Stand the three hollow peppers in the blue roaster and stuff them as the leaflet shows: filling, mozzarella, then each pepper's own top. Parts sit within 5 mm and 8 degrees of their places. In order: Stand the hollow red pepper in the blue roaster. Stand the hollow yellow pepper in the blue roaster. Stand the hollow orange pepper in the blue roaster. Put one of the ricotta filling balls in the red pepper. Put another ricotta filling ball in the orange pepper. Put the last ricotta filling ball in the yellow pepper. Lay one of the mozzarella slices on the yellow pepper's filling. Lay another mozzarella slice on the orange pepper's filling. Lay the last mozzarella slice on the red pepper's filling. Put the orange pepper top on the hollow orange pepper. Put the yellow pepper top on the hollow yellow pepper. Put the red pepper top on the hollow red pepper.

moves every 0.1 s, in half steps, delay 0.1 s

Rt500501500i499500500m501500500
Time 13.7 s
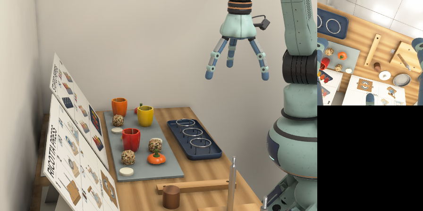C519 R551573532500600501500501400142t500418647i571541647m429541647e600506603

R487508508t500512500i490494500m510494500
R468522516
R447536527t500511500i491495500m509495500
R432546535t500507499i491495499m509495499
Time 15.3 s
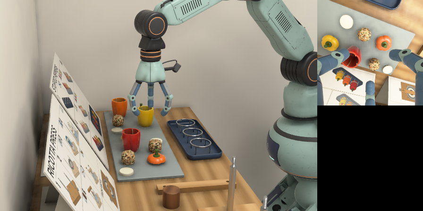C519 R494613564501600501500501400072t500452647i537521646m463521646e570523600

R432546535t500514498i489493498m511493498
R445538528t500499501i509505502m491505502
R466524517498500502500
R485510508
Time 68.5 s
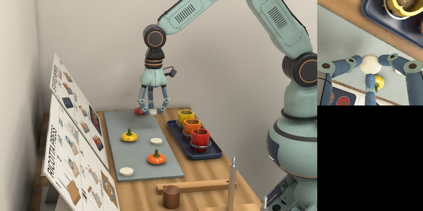C519 R501629613499600500518500402031t500476646i521512646m480512646e571519619

R589470514
R583472515
R570476513
R556482509
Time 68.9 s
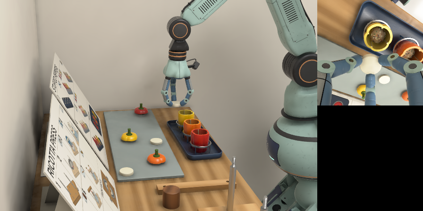C519 R520623616499600500518500402031t500476646i521512646m480512646e588508621

R531490504
hold
hold
hold
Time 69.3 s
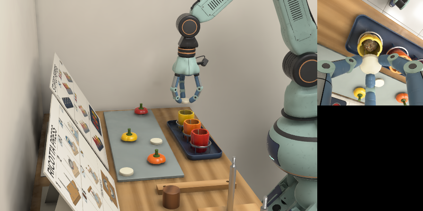C519 R526621616500600500518500402031t500476646i521512646m480512646e595505622

R507514507
R512528513
R510536511
R505536503
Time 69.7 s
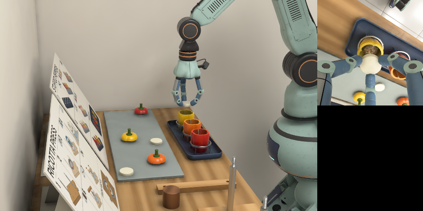C519 R527626618500600500518500402031t500476646i521512646m480512646e593506622

R504532501
R502522500
R500510500
hold
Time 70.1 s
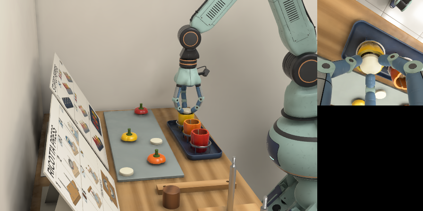C519 R528631618500600500518500402031t500476646i521512646m480512646e590507622

hold
R500500500t500504499i494497498m505497498
Rt500499500i499500500m501500500
Rt500498500i502501500m498501500
Rt500496500i504502500m496502500
hold
Ri502501500m497502500
